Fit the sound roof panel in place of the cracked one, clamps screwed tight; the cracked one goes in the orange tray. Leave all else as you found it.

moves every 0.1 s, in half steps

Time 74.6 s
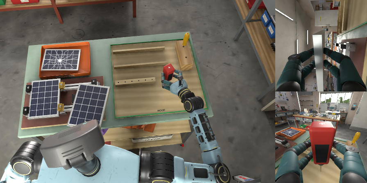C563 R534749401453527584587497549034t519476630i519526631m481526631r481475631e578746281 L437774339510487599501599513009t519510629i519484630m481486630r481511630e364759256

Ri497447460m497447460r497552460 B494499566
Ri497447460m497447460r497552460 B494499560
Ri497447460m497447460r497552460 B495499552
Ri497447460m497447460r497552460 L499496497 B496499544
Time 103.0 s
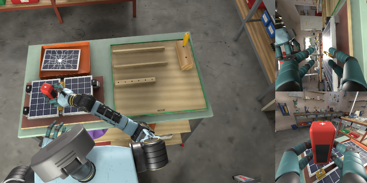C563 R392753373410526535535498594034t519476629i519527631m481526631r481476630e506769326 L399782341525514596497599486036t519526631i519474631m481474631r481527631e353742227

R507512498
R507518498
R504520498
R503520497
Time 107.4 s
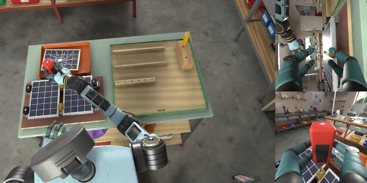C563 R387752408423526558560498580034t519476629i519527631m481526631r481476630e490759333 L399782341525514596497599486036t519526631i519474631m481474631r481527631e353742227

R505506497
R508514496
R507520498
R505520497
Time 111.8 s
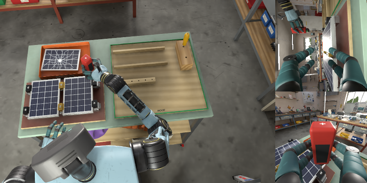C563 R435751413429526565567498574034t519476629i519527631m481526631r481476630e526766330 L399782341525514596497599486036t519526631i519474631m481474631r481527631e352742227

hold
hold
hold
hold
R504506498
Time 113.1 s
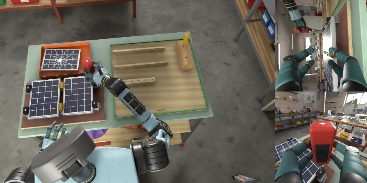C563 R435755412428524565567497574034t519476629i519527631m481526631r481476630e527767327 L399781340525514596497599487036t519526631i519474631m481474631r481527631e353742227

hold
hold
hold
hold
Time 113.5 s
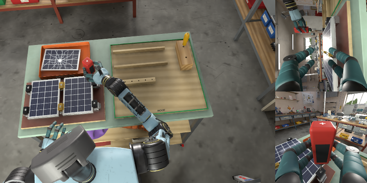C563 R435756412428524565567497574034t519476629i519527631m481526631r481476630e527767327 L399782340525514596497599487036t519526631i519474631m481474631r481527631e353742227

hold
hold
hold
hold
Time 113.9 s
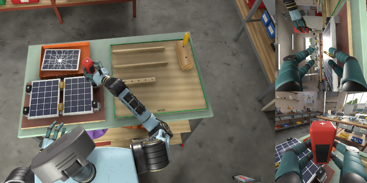C563 R435756412428524565567497574034t519476629i519527631m481526631r481476630e527767327 L399782340525514596497599487036t519526631i519474631m481474631r481527631e353742227

hold
hold
hold
hold
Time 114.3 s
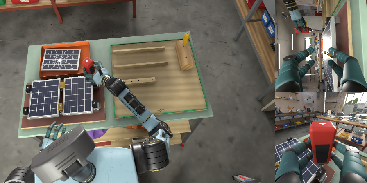C563 R435756413428525565567497574034t519476629i519527631m481526631r481476630e527767327 L399782340525514596497599487036t519526631i519474631m481474631r481527631e353742227

hold
hold
hold
hold
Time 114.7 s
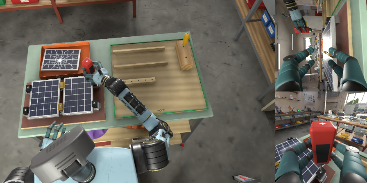C563 R435756412428525565566497575034t519476629i519527631m481526631r481476630e528767328 L399782340525514596497599487036t519526631i519474631m481474631r481527631e353742227

hold
R505508504496500499500
R505496504496496499500
R509478505
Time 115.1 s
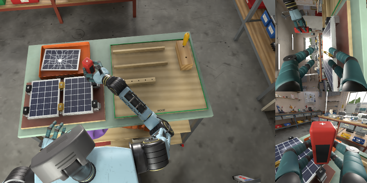C563 R435756413426526563564497577034t519476629i519527631m481526631r481476630e529766329 L399782340525514596497599487036t519526631i519474631m481474631r481527631e353742227

R518460507497498500500
R552454510500506500500
R589466512500514500500e549488491
R618480518500522500500e562492476
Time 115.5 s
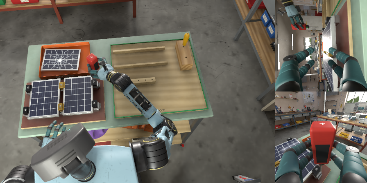C563 R444750415429527565567498574034t519476629i519527631m481526631r481476630e533764330 L399782341525514596497599486036t519526631i519474631m481474631r481527631e352741227

R632488527502526501500e565494469
R636492531500528500500e562494466
R636492531500530500500e559492464
R637492529500530500500e556488464
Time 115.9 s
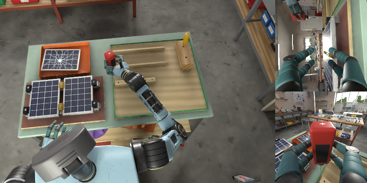C563 R466749420440527575578498563034t519476629i519527631m481526631r481476630e543763324 L399782341525514596497599486036t519526631i519474631m481474631r481527631e352742227

R637492529501530498500e552486466
R639492531501528498500e550484469
R638494532500528500500e544484472
R638494535500528500500e542482475
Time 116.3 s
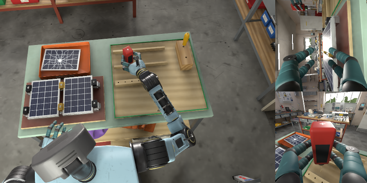C563 R486748425451527583586498552034t519476629i519527631m481526631r481476630e552760319 L399782341525514596497599486036t519526631i519474631m481474631r481527631e352741227

R635496538500528500500e538480480
R634496539501526498500
R634498539500524500500
R633498541500524500500
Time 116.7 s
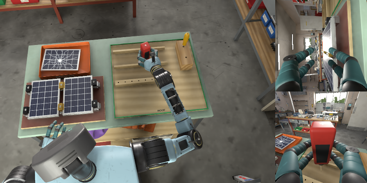C563 R511748433464527590593498537034t519476629i519527631m481526631r481476630e558757316 L399782341525514596497599486036t519526631i519474631m481474631r481527631e352741227

R633500541500524500500
R630500544501522498500
R629500546501522498500e524470509
R628498547501520498500
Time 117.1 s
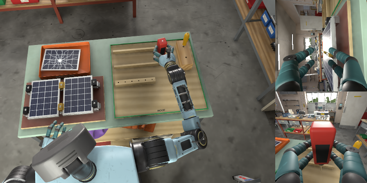C563 R533749440475527593597498526034t519476629i519527631m481526631r481476630e563752316 L399782341525514596497599486036t519526631i519474631m481474631r481527631e352741227

R628500547500520500500
R628502547500520500500
R629500548500520500500
R629500548501520498500
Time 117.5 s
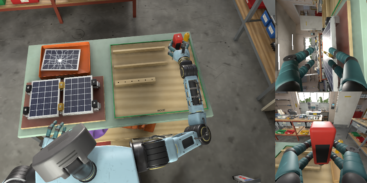C563 R552749448484527595599498517034t519476629i519527631m481526631r481476630e565747320 L400782341525514596497599486036t519526631i519474631m481474631r481527631e352742227

R625502547500520500500
R613508546500518500500
R593514542500516500500
R561522536501512498500
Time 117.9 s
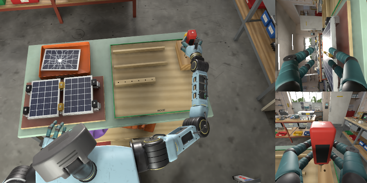C563 R573751457494527596600499507034t519476629i519527631m481526631r481476630e563743327 L400782341525514596497599486036t519526631i519474631m481474631r481527631e352742227

R534528528
R513524519
hold
hold
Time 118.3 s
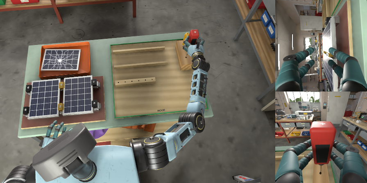C563 R576755460496526596600498505034t519476629i519527631m481526631r481476630e559742333 L400782341525514596497599486036t519526631i519474631m481474631r481527631e352742227

hold
hold
hold
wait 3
R494496495
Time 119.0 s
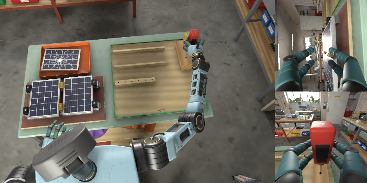C563 R576755460496526596600498504034t519476629i519527631m481526631r481476630e559742333 L400782341525514596497599486036t519526631i519474631m481474631r481527631e352742227

R491496495
hold
R495494496
hold
hold
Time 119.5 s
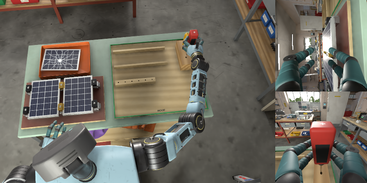C563 R575755460496526596600498504034t519476629i519527631m481526631r481476630e559743332 L400782341525514596497599486036t519526631i519474631m481474631r481527631e352742227

R500510494
R501526496
R501550496
R498566496
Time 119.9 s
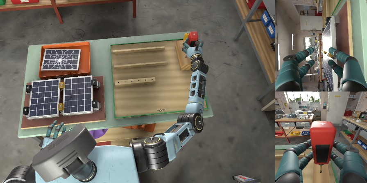C563 R576761460496526596600498504034t519476629i519527631m481526631r481476630e558744333 L400782341525514596497599486036t519526631i519474631m481474631r481527631e352742227

R498576496
R497580495
R500564500
R498544499
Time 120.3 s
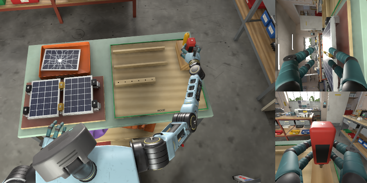C563 R576773460496526596600498504034t519476629i519527631m481526631r481476630e553748335 L400782341525514596497599486036t519526631i519474631m481474631r481527631e353742227

R498520496
hold
hold
hold
hold
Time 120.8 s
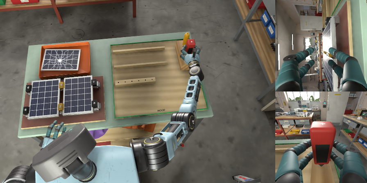C563 R576775460496526596600498504034t519476629i519527631m481526631r481476630e551748336 L400782341525514596497599486036t519526631i519474631m481474631r481527631e352742227

Rt500520493i500467486m500467486r500531486 Lt500510500i500490500m500490500r500509500
R498498496t500499500i500499500m500501500r500501500
Rt500498500i500502500m500502500r500498500 Lm500491500r500508500
Rt500496500i500504500m500504500r500496500
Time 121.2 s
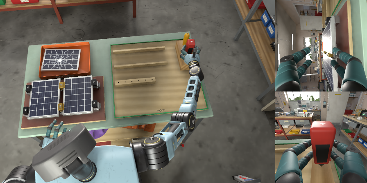C563 R576775460496526596600498504040t519474629i519530631m481529632r481473631e551748336 L400782341525514596497599486054t519535631i519465631m481465631r481535631e352742227

Rt500491501i500508500m500508500r500491500
R498498499t500489501i500508499m500509499r500490500
Rt500493501i500505499m500506499r500493500
Ri500502500m500502500
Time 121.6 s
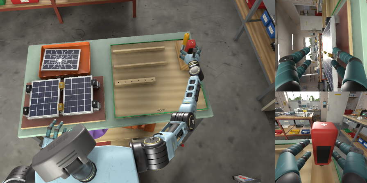C563 R575775460496526596600498504057t519464630i519537631m481537631r481465631e551748336 L399782341525514596497599486055t519536631i519464631m481464631r481535631e352742227

R500494487t499490501i500510500m500510500r500489501 L497500495t500512500i500488500m500488500r500512500
R503486469t499486500i500514500m500514500r500485500 L496498489r500513500
R505474441t500487500r500487500e567506423 L496498483t500510500
R505464416500500500500t500493500e592492394 L497496479i500495500m500495500
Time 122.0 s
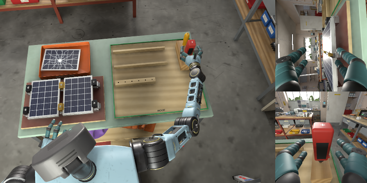C563 R577773455497526596600497503082t519451631i519549631m481549631r481452631e555750330 L399782340525514596497599486077t519547631i519454631m481454631r481547631e351740227

R501456396i500503500e599476379 L497496476
R495454391e580476379 L495496478
R491456401e553484396 L494496482
R493462424e532492422
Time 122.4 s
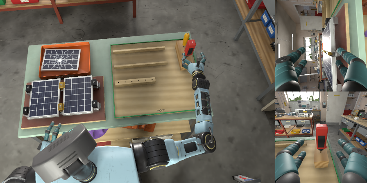C563 R577766438497527596600498504085t519449631i519550631m481550631r481450631e569747311 L398781336525514596497599486079t519548631i519452631m481452631r481548631e349736227

R497474451
R499486473
hold
hold
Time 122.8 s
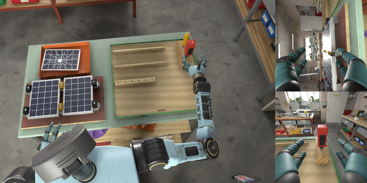C563 R576764433497527596600498504085t519449631i519551631m481550631r481450631e571746304 L398781336525514596497599486079t519548631i519452631m481452631r481548631e349736227

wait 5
R501498498 L497500497
hold
hold
hold
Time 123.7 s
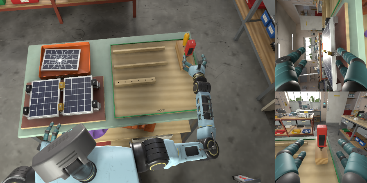C563 R577764433497526596600498504085t519449631i519551631m481550631r481450631e571746304 L398781336525514596497599486079t519548631i519452631m481452631r481548631e349735227

hold
hold
hold
hold
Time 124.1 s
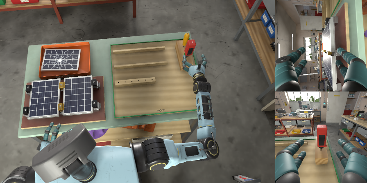C563 R577764433497526596600498504085t519449631i519551631m481550631r481450631e571746304 L398781336525514596497599486079t519548631i519452631m481452631r481548631e349735227

hold
hold
hold
hold
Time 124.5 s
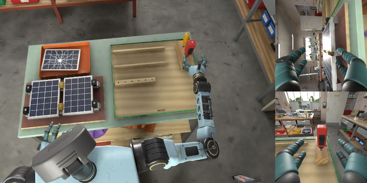C563 R577764433497526596600498504085t519449631i519551631m481550631r481450631e571746304 L398781336525514596497599486079t519548631i519452631m481452631r481548631e349735227

done
